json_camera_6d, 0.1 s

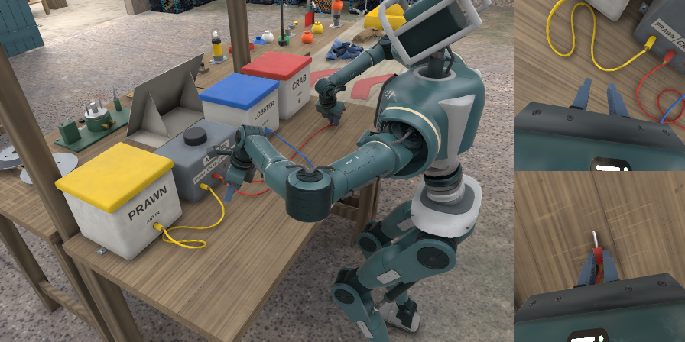R 329 -210 1625, 33 52 79, 78 32 -54, 14. L -78 64 1096, -30 71 63, 23 -59 77, 30. Base. Camera 816, -7 -81 -58
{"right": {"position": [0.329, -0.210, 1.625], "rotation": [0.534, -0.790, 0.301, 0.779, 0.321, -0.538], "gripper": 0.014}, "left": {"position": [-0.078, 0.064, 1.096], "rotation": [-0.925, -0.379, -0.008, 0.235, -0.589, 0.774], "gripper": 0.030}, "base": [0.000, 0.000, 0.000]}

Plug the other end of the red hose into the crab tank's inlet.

{"right": {"position": [0.328, -0.223, 1.617], "rotation": [0.518, -0.797, 0.311, 0.789, 0.306, -0.533], "gripper": 0.000}, "left": {"position": [-0.078, 0.064, 1.096], "rotation": [-0.925, -0.379, -0.008, 0.235, -0.588, 0.774], "gripper": 0.030}, "base": [0.000, 0.000, 0.000]}
